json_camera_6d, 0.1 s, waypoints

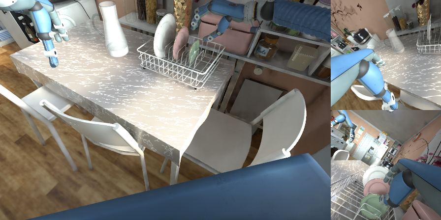R 187 -411 872, -50 30 81, -71 -69 -18, 60, tips 26 32 198, 37 118 200, 7 118 199, -22 118 194. L -406 -237 629, 0 65 76, 22 74 -63, 154, tips 26 17 196, 37 -167 198, 7 -168 200, -22 -169 194. Camera 621, 0 -65 -76
{"right": {"position": [0.187, -0.411, 0.872], "rotation": [-0.504, 0.662, -0.556, -0.707, -0.685, -0.175], "gripper": 0.060, "thumb": [0.026, 0.032, 0.198], "index": [0.037, 0.118, 0.200], "middle": [0.007, 0.118, 0.199], "ring": [-0.022, 0.118, 0.194]}, "left": {"position": [-0.406, -0.237, 0.629], "rotation": [0.976, -0.167, 0.142, 0.220, 0.743, -0.632], "gripper": 0.154, "thumb": [0.026, 0.017, 0.196], "index": [0.037, -0.167, 0.198], "middle": [0.007, -0.168, 0.200], "ring": [-0.022, -0.169, 0.194]}}

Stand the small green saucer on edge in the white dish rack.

{"right": {"position": [0.205, -0.399, 0.750], "rotation": [-0.499, 0.661, -0.561, -0.705, -0.686, -0.180], "gripper": 0.059, "thumb": [0.027, 0.032, 0.198], "index": [0.037, 0.118, 0.200], "middle": [0.007, 0.118, 0.199], "ring": [-0.022, 0.118, 0.194]}, "left": {"position": [-0.407, -0.237, 0.630], "rotation": [0.975, -0.168, 0.143, 0.220, 0.744, -0.630], "gripper": 0.154, "thumb": [0.026, 0.017, 0.196], "index": [0.037, -0.167, 0.198], "middle": [0.007, -0.168, 0.200], "ring": [-0.022, -0.169, 0.194]}}
